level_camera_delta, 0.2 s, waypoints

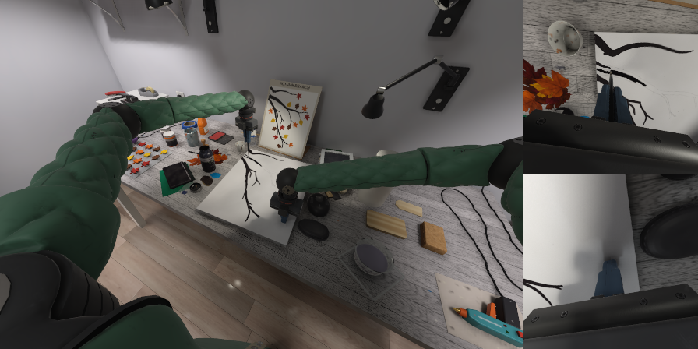R 89 614 430, 0 100 0, 91 0 -41, 0. L -77 507 861, 0 100 -1, 81 -1 -59, 7. Base. Head 21 41. Camera 1403, 0 66 75, 100 0 0

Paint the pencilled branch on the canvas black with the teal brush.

R501503500500500500501 L487502509500500501493 B500500500 E497498
